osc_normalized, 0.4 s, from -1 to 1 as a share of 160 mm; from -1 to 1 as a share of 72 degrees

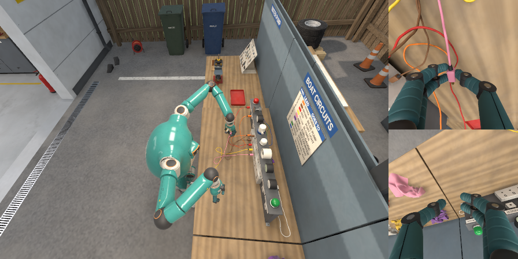R 340 -369 1153, 21 -9 -97, 33 94 -1, 27, tips 0 -22 145, 12 21 146, -12 21 146. L 438 273 894, 10 8 -99, -86 51 -4, 8, tips 0 10 145, 12 -17 147, -12 -15 147. Base. Camera 302 -713 2197, -11 61 -78, 99 10 -7

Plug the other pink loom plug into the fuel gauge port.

[0.000, 0.000, 0.000, 0.000, 0.000, 0.000, 0.57, 0.000, 0.000, 0.000, 0.000, 0.000, 0.000, 0.000, 0.000, 0.000, 0.199, 0.063, 0.197, -0.005, -0.027, -0.263, 0.99, 0.000, 0.000, 0.000, 0.000, 0.000, 0.000, 0.000, 0.000, 0.000, 0.000, 0.000, 0.000]
